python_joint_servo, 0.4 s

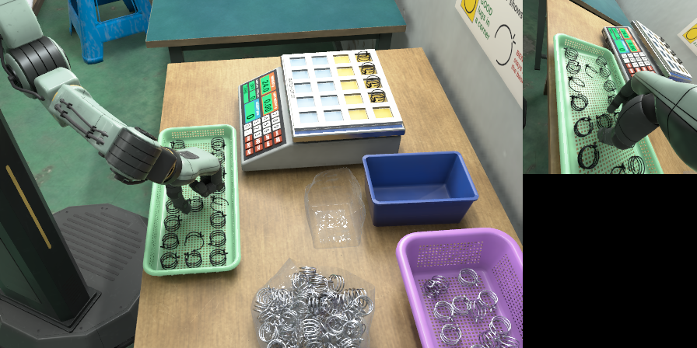R joints 113 22 74 37 -102 -95, 0 -498 29, 0 0 -100, 98 -20 0, 20, tips 19 29 148, 20 84 150, 8 52 89, -13 49 80. Torso joints 654. Base. Camera -580 -956 822, 62 33 -71, 43 -90 -4
arm.servo_j([1.964, 0.389, 1.296, 0.649, -1.778, -1.660])
arm.gripper.move(0.020)
arm.move_thumb(0.019, 0.029, 0.148)
arm.move_index(0.020, 0.084, 0.150)
arm.move_middle(0.008, 0.052, 0.089)
arm.move_ring(-0.013, 0.049, 0.080)
torso.move(0.654)
base.move(0.000, 0.000, 0.000)

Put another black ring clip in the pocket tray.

arm.servo_j([1.964, 0.389, 1.278, 0.646, -1.762, -1.672])
arm.gripper.move(0.011)
arm.move_thumb(0.019, 0.034, 0.148)
arm.move_index(0.021, 0.076, 0.150)
arm.move_middle(0.008, 0.053, 0.089)
